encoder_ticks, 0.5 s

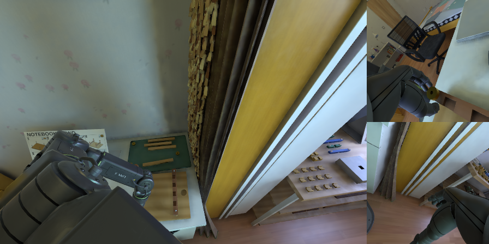R joints -24 38 -34 86 -10 -17 43, 222 -260 734, -9 -3 -100, 95 29 -10, 81, tips 13 -10 103, 18 89 104, 3 90 105, -11 90 102, -24 88 86. L joints 15 65 -79 104 -108 68 45, 133 322 838, 0 0 -100, 99 11 0, 32, tips 12 -17 104, 20 -62 105, 5 -62 105, -8 -34 55, -18 -33 50. Torso joints 922. Base. Head 35 45. Camera 117 48 1596, 58 41 -70, 58 -81 0
1769,2486,1667,3024,1931,1859,2538,81,13,-10,103,18,89,104,3,90,105,-11,90,102,-24,88,86,2221,2788,1144,3226,814,2823,2557,32,12,-17,104,20,-62,105,5,-62,105,-8,-34,55,-18,-33,50,922,0,0,2048,2451,2556

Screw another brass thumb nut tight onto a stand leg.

1769,2486,1667,3024,1931,1859,2538,81,13,-10,103,18,89,104,3,90,105,-11,90,102,-24,88,86,2225,2814,1148,3270,817,2835,2573,35,12,-15,104,20,-64,105,5,-62,104,-8,-34,55,-18,-33,50,922,0,0,2048,2450,2556
